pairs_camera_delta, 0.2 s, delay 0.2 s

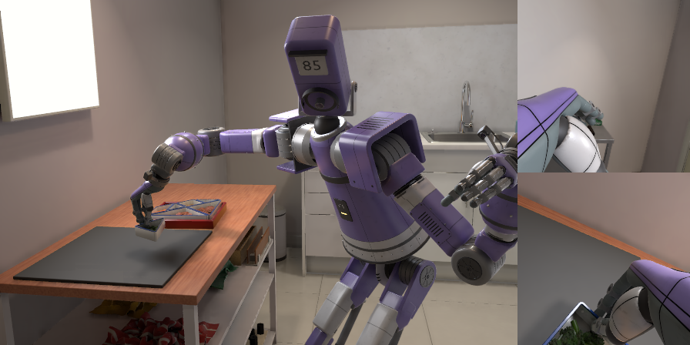R -344 151 1569, 8 98 16, -84 -2 55, 0, tips 17 40 124, 22 55 126, 5 52 125, -12 49 121. L 345 41 909, -81 58 -3, 12 22 97, 96, tips 15 12 123, 21 -106 124, 4 -106 125, -13 -107 122. Base. Camera 550, -3 -98 -20

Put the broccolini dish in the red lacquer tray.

R: position x=+0 y=-6 z=+8 rotation rx=+0.0 ry=+0.7 rz=+0.1 thumb thumb_x=+1 thumb_y=+32 thumb_z=-17 index index_x=-2 index_y=-22 index_z=-11 middle middle_x=-1 middle_y=-9 middle_z=-5 ring ring_x=+0 ring_y=-2 ring_z=-1 | L: position x=+0 y=+0 z=+0 | base forward=+0 left=+0 turn_left=+0.0
